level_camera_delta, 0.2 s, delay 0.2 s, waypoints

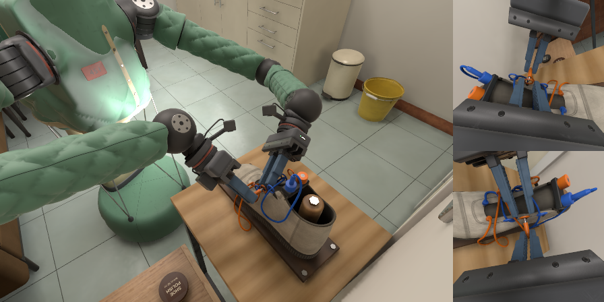R 32 454 288, 70 63 -33, 40 -73 -56, 7. L 75 450 323, -47 35 -81, -40 73 55, 19. Camera 582, -3 73 68, 100 4 0

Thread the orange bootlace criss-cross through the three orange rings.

R519500513500500501493 L500500500500500500500
